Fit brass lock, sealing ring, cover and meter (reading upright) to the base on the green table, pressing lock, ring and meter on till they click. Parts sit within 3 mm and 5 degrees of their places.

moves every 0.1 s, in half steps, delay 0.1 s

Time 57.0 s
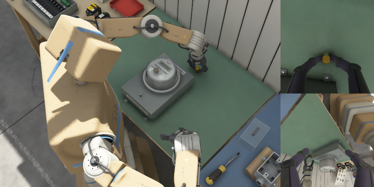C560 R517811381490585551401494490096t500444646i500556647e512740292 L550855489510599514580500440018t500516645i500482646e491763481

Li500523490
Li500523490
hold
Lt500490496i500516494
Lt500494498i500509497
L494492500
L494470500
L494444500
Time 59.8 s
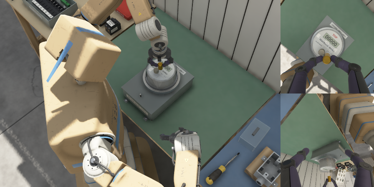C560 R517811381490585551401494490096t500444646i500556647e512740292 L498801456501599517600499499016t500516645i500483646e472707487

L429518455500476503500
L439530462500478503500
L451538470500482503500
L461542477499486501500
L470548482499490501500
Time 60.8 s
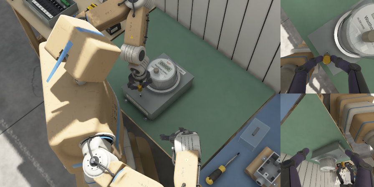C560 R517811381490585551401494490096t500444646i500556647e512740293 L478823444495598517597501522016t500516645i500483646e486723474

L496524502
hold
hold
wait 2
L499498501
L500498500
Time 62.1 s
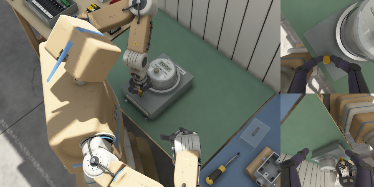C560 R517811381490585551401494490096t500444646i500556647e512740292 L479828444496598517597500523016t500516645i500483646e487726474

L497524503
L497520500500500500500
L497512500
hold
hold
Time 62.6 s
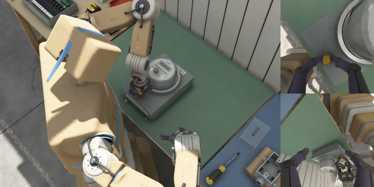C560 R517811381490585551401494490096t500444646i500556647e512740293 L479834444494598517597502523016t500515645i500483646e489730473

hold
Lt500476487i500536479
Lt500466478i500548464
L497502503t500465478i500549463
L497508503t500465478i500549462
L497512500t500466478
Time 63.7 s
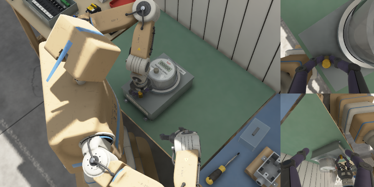C560 R516811381490585551401494490096t500444646i500556647e512740293 L478837446494598517597502523009t500511643i500486644e490733473

hold
L500504489
hold
L500500489
L500496489
L500494489
L500492489t500469480i500546466
L501490487
hold
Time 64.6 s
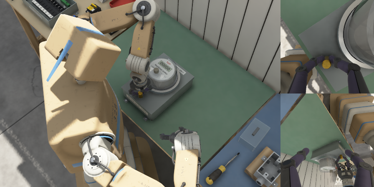C560 R517811381490585551401494490096t500444646i500556647e512740292 L478836446494598517597502523009t500512643i500486644e490732473

hold
Lt500475485i500538476
Lt500491496i500514494
Lt500501500i500499500
L500494489t500503500i500497500
Lt500504500i500496500
Lt500508500i500494500
Lt500509501i500493501
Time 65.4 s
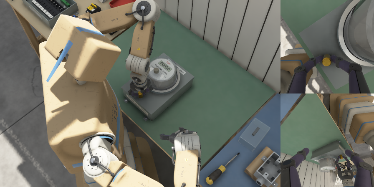C560 R517811381490585551401494490096t500444646i500556647e512740292 L479836444495598517597501523020t500518644i500481645e490732472

Li500494501
L497494503t500503501i500497501
L497474503
L497452503t500500501
L497428509
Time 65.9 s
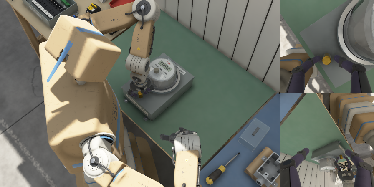C560 R517811381490585551401494490096t500444646i500556647e512740292 L479832444495599516597501523034t500525645i500475647e488728474

L498416514
L496414524
L495422534t500506500i500494500
L496432548t500518500i500482500
L497442558
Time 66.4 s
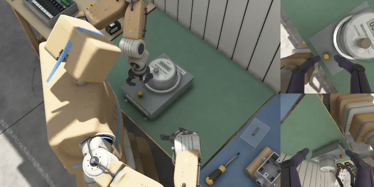C560 R517811381490585551401494490096t500444646i500556647e512740292 L479813449495599516597501523040t500529646i500472647e478713486

L496454568e450472568
L495464578e447480571
L494476591e446494581
L496486601e441496577
L496494606e436498571
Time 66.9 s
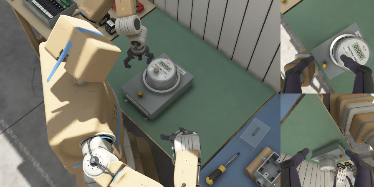C560 R517811381490585551401494490096t500444646i500556647e512740292 L478804469495599516597501523069t500543646i500457647e464709506

L494496602e440506564
L494498582e453514552
L496498557
L498498531
hold
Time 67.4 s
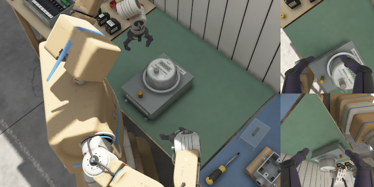C560 R516811381490585551401494490096t500444646i500556647e512740292 L478803490495599516597502523069t500543646i500457647e452712518

hold
hold
hold
hold
L499498499
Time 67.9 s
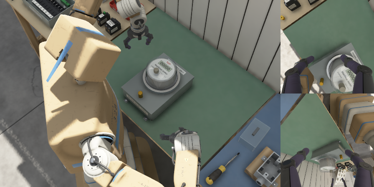C560 R517811381490585551401494490096t500444646i500556647e512740292 L478803490495599516597501523069t500543646i500457647e452712518

hold
hold
hold
hold
hold
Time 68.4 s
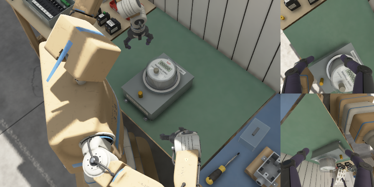C560 R517811381490585551401494490096t500444646i500556647e512740292 L478803490495599516597501523069t500543646i500457647e453711518

hold
hold
hold
hold
hold
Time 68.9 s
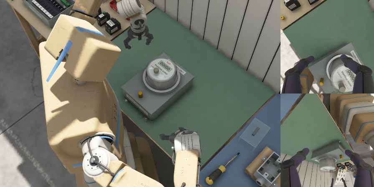C560 R517811381490585551401494490096t500444646i500556647e512740292 L478803490495599516597501523069t500543646i500457647e453711518

done
